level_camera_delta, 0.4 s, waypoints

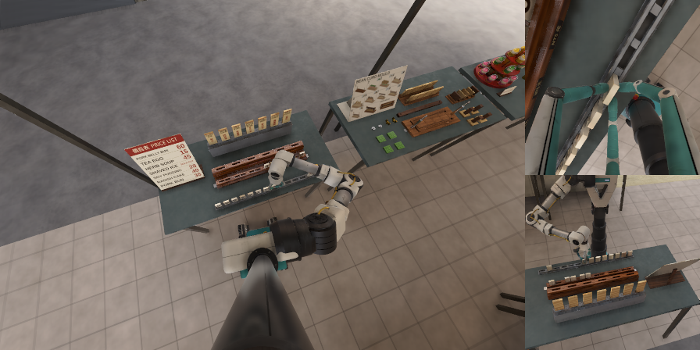R 71 1102 347, 0 100 0, 33 0 -94, 15, tips 0 -13 200, 12 8 200, -12 8 200. Base. Camera 1159, 0 93 36, 100 0 0

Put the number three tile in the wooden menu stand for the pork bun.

R498481501500500500485t500504499i498496499m503496499 B500500500
